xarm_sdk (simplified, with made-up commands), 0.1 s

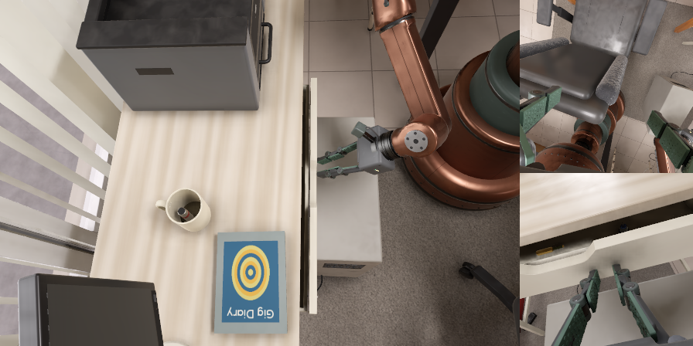R 318 -620 48, 0 -70 -71, -100 0 1, 26. L 559 -80 555, -6 17 -98, 1 -98 -17, 138. Camera 672 -678 983, -33 -11 -94, -5 99 -10
right.set_servo_cartesian([318.3, -619.6, 48.4, 179.5, -44.6, -89.7])
right.set_gripper_position(158)
left.set_servo_cartesian([559.0, -79.5, 554.6, -170.0, 3.1, 1.4])
left.set_gripper_position(850)

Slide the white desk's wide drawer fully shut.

right.set_servo_cartesian([318.9, -646.5, 49.3, 179.5, -45.2, -89.7])
right.set_gripper_position(159)
left.set_servo_cartesian([559.1, -79.9, 554.3, -170.0, 3.2, 1.3])
